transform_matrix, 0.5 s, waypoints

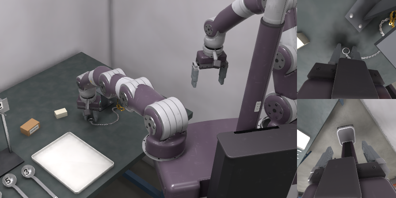R 348 -50 1194, 0 0 -100, 0 -100 0, 94. L 612 358 864, 15 -6 -99, -36 -93 0, 35. Camera -795 469 2065, 76 -20 -61, -22 -97 4
right matrix: 1.000 -0.001 -0.003 0.348 -0.001 -1.000 -0.002 -0.050 -0.003 0.002 -1.000 1.194; gripper: 0.094
left matrix: 0.920 -0.361 0.153 0.612 -0.355 -0.933 -0.064 0.358 0.166 0.005 -0.986 0.864; gripper: 0.035

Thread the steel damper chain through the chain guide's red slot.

right matrix: 1.000 -0.001 -0.001 0.346 -0.001 -1.000 -0.001 -0.050 -0.001 0.001 -1.000 1.195
left matrix: 0.919 -0.362 0.155 0.613 -0.356 -0.932 -0.064 0.358 0.168 0.004 -0.986 0.863; gripper: 0.000
